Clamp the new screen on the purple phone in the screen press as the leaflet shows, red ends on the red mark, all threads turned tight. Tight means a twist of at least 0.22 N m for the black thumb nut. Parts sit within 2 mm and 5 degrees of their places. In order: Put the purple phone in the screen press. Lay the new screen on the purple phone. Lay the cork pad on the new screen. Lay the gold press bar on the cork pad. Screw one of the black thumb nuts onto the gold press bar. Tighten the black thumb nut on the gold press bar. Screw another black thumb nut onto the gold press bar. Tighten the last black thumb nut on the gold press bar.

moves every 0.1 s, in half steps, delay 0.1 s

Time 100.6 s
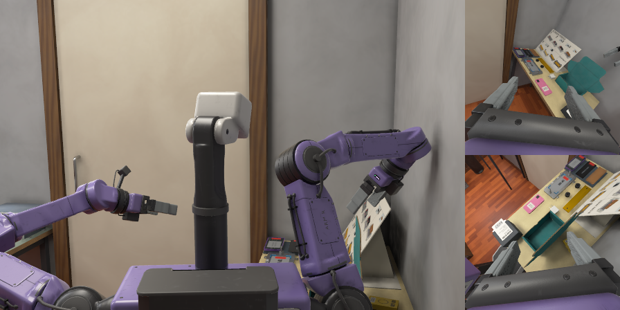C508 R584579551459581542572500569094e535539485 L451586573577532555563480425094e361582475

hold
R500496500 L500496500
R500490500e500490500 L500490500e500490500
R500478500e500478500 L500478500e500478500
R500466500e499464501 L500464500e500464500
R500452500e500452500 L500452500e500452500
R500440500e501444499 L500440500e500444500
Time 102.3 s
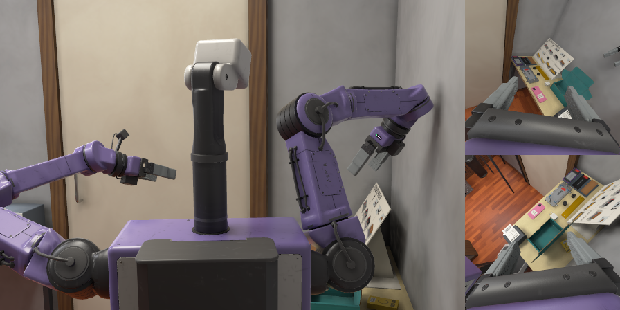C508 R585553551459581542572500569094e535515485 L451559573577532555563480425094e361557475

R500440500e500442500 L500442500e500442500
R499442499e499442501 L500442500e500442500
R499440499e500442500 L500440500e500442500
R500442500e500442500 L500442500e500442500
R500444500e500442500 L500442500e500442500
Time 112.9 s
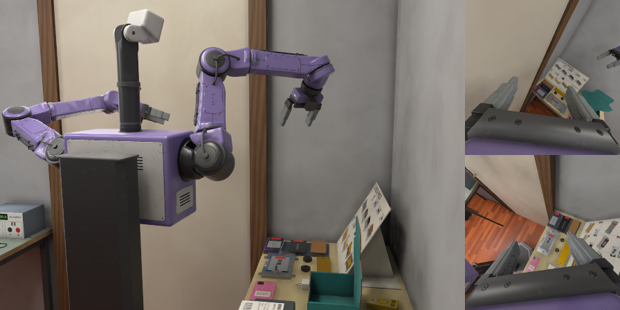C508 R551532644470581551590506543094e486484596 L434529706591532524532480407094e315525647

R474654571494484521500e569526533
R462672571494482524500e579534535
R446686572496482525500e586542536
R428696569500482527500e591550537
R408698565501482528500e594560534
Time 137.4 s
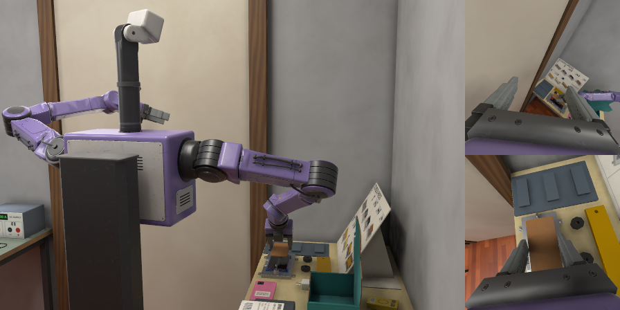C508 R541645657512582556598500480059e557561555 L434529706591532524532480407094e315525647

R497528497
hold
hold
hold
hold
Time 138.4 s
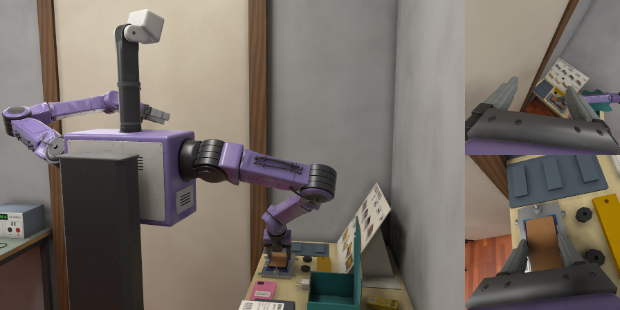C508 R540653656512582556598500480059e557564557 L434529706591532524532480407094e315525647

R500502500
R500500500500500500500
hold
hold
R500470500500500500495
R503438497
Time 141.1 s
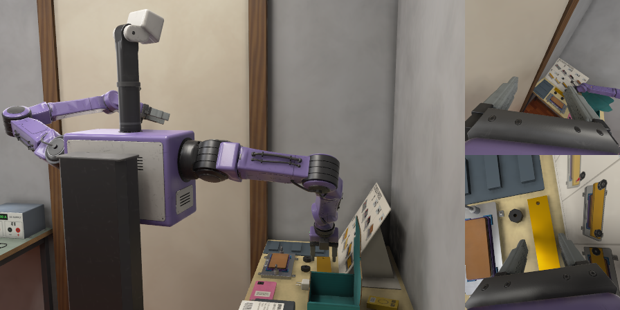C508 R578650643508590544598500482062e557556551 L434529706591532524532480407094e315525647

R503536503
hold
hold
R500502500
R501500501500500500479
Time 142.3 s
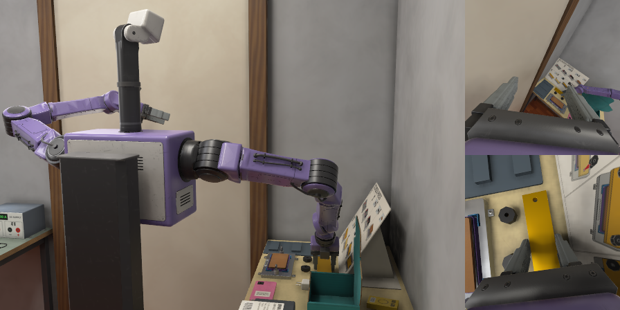C508 R579659645508590544598500482050e557560555 L434529706591532524532480407094e315525647

R486412505
R466408506
R435426514
R405452523500502500500
R378476531
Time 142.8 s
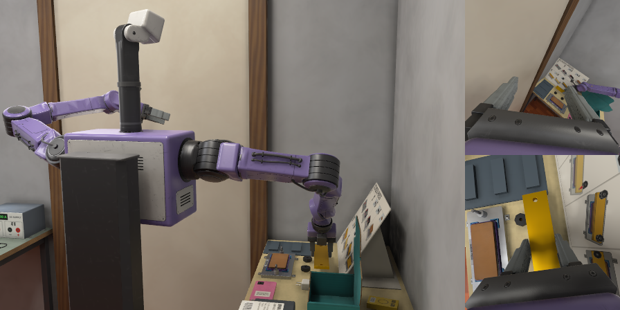C508 R575646646508590544598500482050e557555550 L434529706591532524532480407094e315525647

R362490534500504500500
R356494537
R362498534
R388510527501502501500e500528540
R420520518
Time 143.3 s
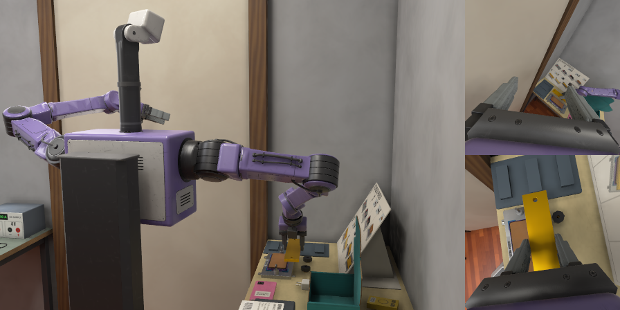C508 R550643652509590543598500480050e557556554 L434529706591532524532480407094e315525647

R455520510
R480512504
R493504501
hold
hold
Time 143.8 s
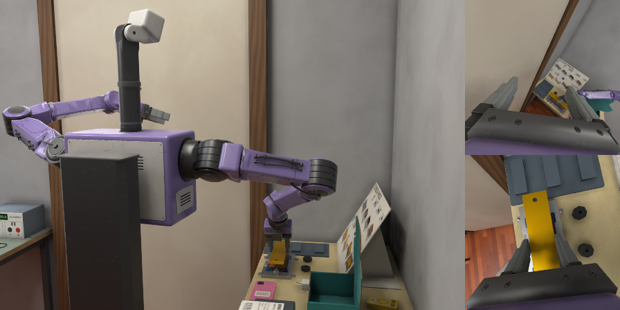C508 R540646655509590544598500480050e557560558 L434529706591532524532480407094e315525647

hold
hold
R500502500
R499508499
R499512499
R499514499
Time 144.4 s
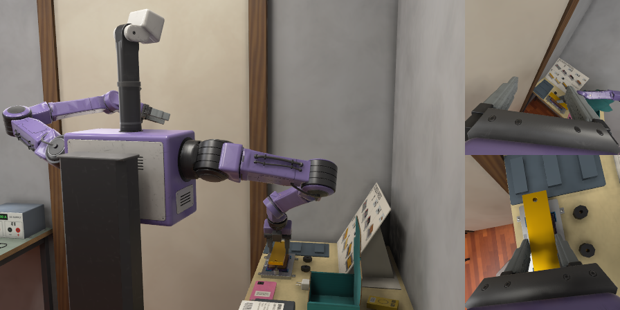C508 R540647655509590544598501480050e557560559 L434529706591532524532480407094e315525647

R500514500
R500514500
R500512500
R499512499
R499514499
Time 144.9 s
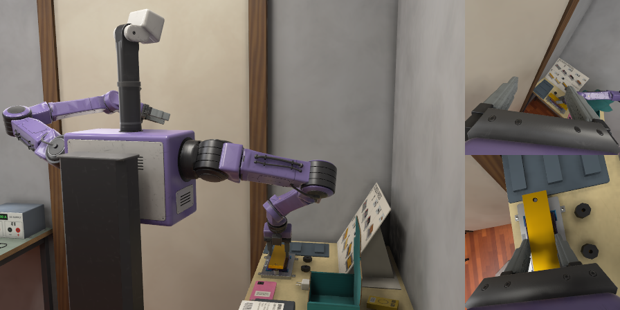C508 R540650655509590544598500480050e557561560 L434529706591532524532480407094e315525647

R499514499
hold
hold
hold
hold
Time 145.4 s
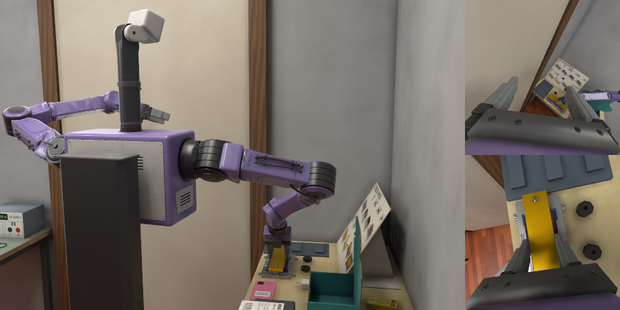C508 R540652655509590544598500480050e557562560 L434529706591532524532480407094e315525647

R500500500501500499510
hold
hold
hold
R501498499
R501474499
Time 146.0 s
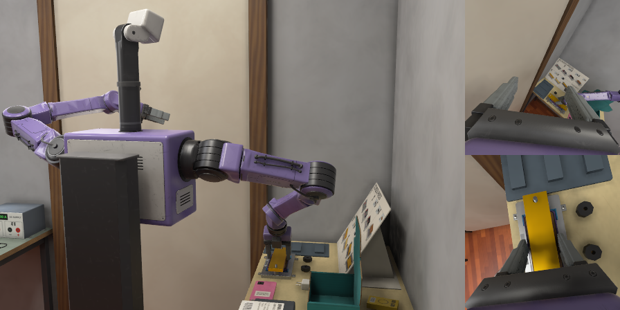C508 R540652655509589544598500480060e557562560 L434529706591532524532480407094e315525647

R503448500499498499500
R512434505492476494500
R528438510484448485490
R560458522473420479500
R590480532465400475500
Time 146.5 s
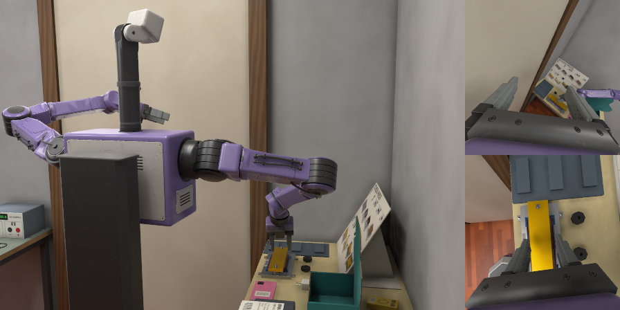C508 R542643655507591541600495494050e558559559 L434529706591532524532480407094e315525647

R611500541456390477500e496510583
R616514541452388481500
R600526534448394487500
R578536525451404490500
R550530514462430493500
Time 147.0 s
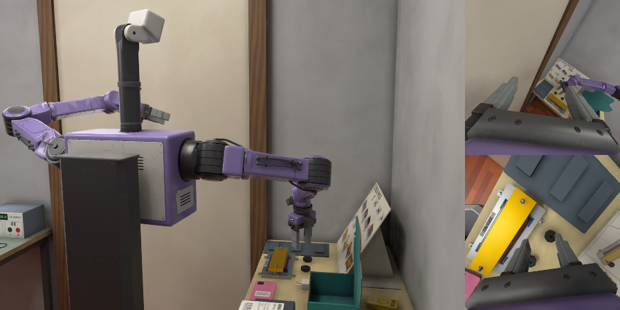C508 R563645662499599513578492562050e557560574 L434529706591532524532480407094e315525647

hold
hold
hold
hold
hold
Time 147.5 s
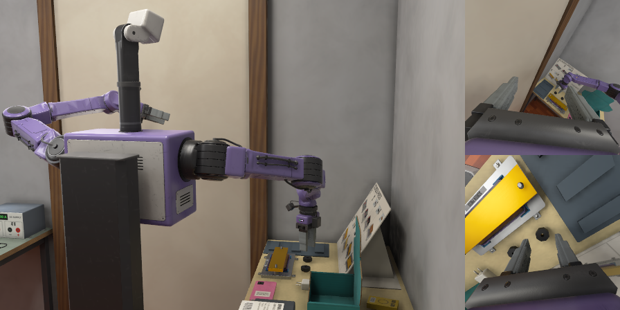C508 R567648663500600500561500579050e553561587 L434529706591532524532480407094e315525647

R500524500
R500546500
R499564499
R499564499500498500500
R500550500
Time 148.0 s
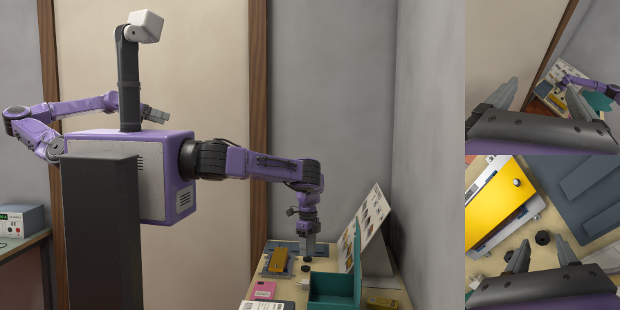C508 R567653663500600500561500579050e552564588 L434529706591532524532480407094e315525647

R501532499
R500516500
hold
hold
R500500500500500500475
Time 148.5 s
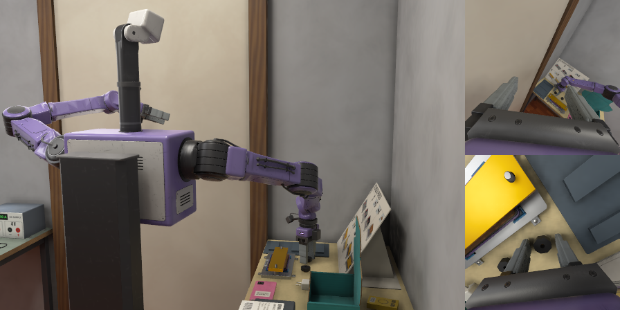C508 R567660663500600500560500580050e551567590 L434529706591532524532480407094e315525647

hold
hold
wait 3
R500474500500486500500
R500448500500468500500
R494424502500448500500
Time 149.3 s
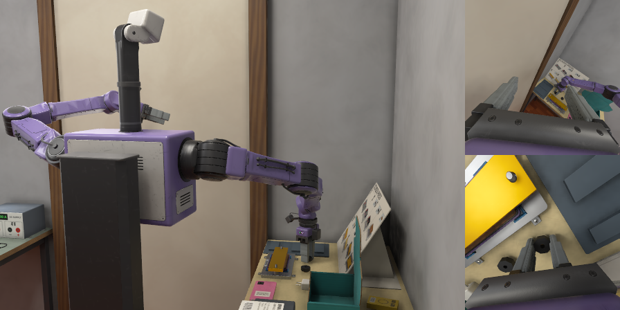C508 R567658663500600500558500582030e551567590 L434529706591532524532480407094e315525647

R483420507500432500500
R465434518500412500500
R446456529500396500500
R430478538499382499500e490492528
R418492543499376499500
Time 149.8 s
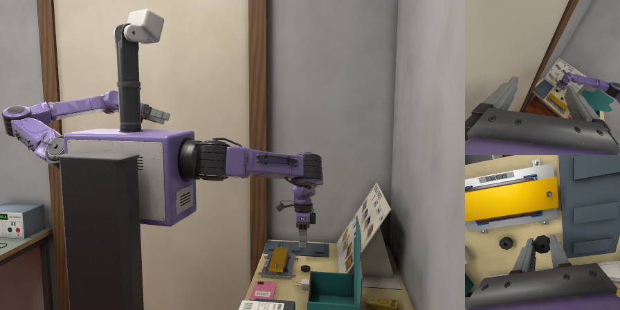C508 R562646666500600500509500600030e553559588 L434529706591532524532480407094e315525647

R415496546500374500500
R418500543500378500500
R433506536500400500500
R450514525500426500500
R471514515500458500500
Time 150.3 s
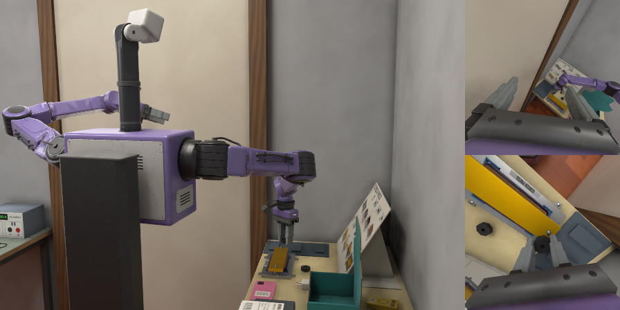C508 R547646674501600500436500577030e550559596 L434529706591532524532480407094e315525647

hold
R494504502500492500500
hold
hold
hold
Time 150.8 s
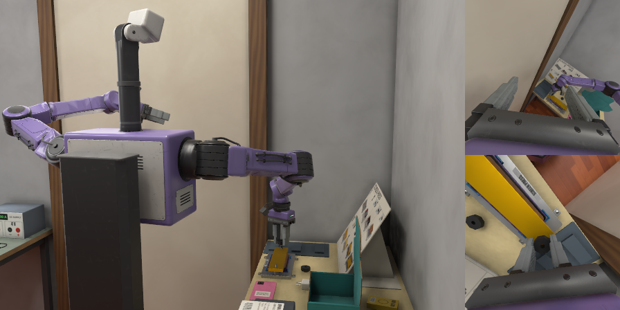C508 R544647676500600500426500567030e548559598 L434529706591532524532480407094e315525647

R501504499
R501510499
R500516497
R499516499
R499512499
hold
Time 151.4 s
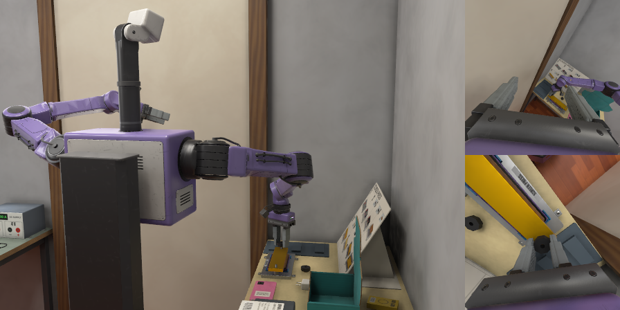C508 R544649676500600500426500567030e548560599 L434529706591532524532480407094e315525647

R500502500
hold
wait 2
R500502500500536500500
R500502500500576500500
R500502500500618500500
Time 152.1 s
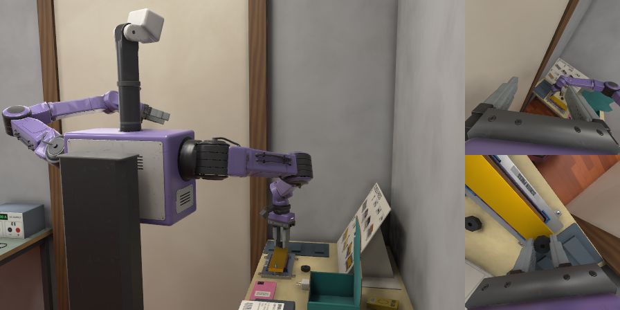C508 R544650676500600500426500567030e548561599 L434529706591532524532480407094e315525647

R500502500500642500500e500516494
R500502500500658500500
R500502500501664501500
R500502500501668501500
R500502500500668500500
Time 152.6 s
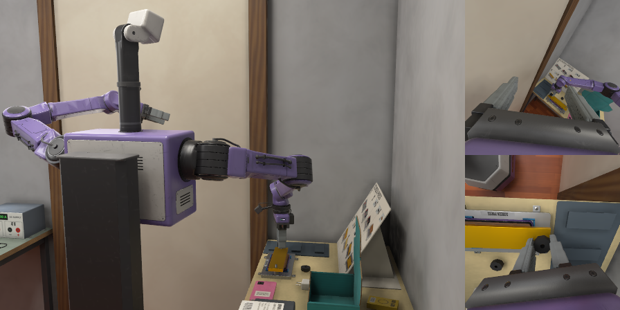C508 R544650676500600500509500600030e548563598 L434529706591532524532480407094e315525647

R500502500500668500500e499518490
R500502500500668500500
R500502500500668500500
R500500500500668500500
R500500500500668500500
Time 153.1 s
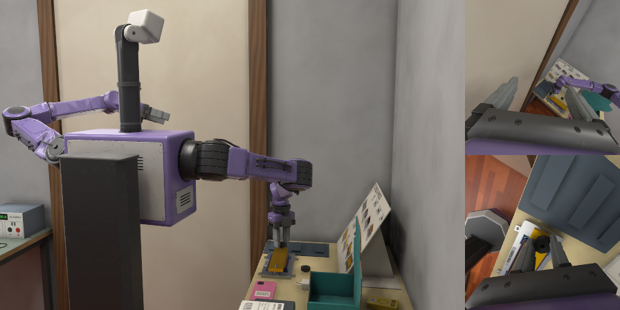C508 R544650676500600500594500535030e548566597 L434529706591532524532480407094e315525647

R500500500500668500500
R500500500500668500500e498522491
R500500500500666500500
R500500500500666500500
R500500500500668500500
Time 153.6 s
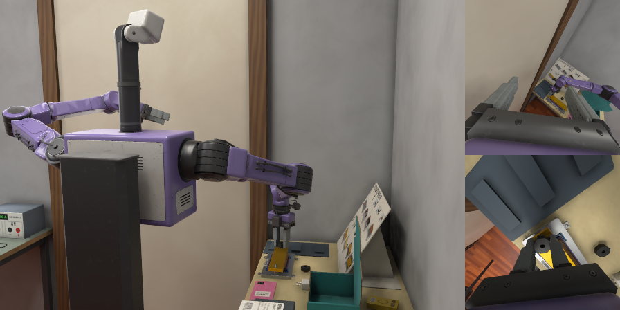C508 R544650676500600500580500440030e547569596 L434529706591532524532480407094e315525647

R500500500500668500500
R500500500500668500500
R500500500500666500500e495522494
R500500500500666500500
R500500500500668500500
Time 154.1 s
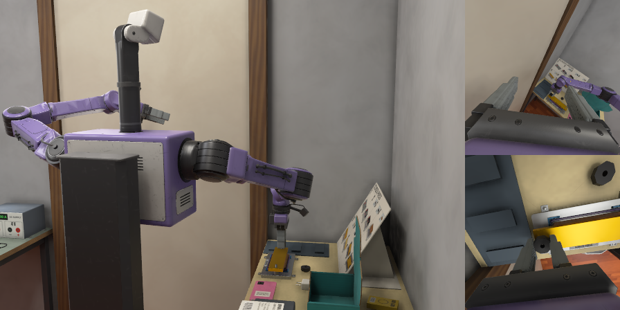C508 R544650676500600500481500402030e547572595 L434529706591532524532480407094e315525647

R500500500500664500500
R500500500500640500500
R500500500500606500500
R500500500500566500500
R500500500500534500511
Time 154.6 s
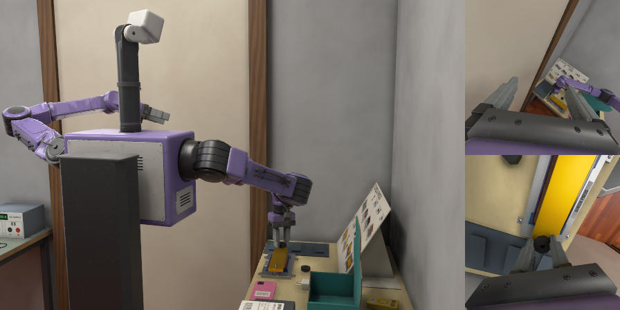C508 R544650676500600500403500474030e546576594 L434529706591532524532480407094e315525647

hold
hold
hold
R500500500500494500500
R500500500500462500500
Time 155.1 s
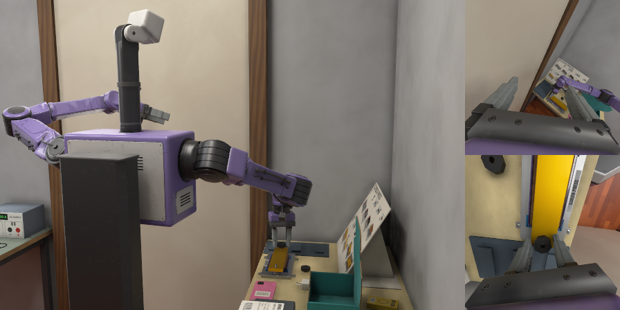C508 R545650676500600500401500489041e546576594 L434529706591532524532480407094e315525647

R500500500500422500500
R500500500500382500500e503490503
R500498500500356500500
R500498500500342500500
R500500500500336500500
